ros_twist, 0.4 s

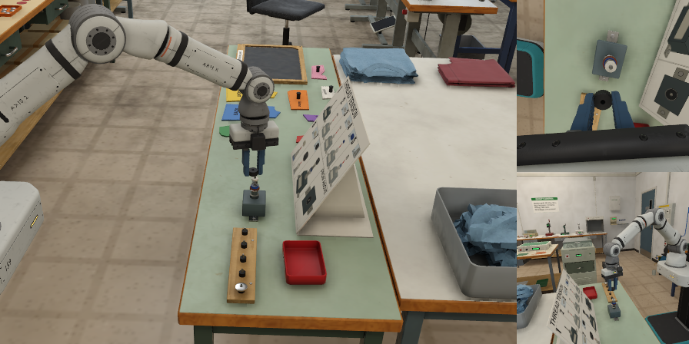R 668 273 144, 0 0 -100, 96 28 0, 23. Base. Camera 682 -992 877, 0 86 -50, 100 2 3

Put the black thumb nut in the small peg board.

twist: {linear: {x: -0.012, y: -0.077, z: -0.048}, angular: {x: -0.01, y: 0.00, z: -0.65}}
gripper: {position: 0.000}
cmd_vel: {linear: {x: 0.000, y: 0.000}, angular: {z: 0.000}}
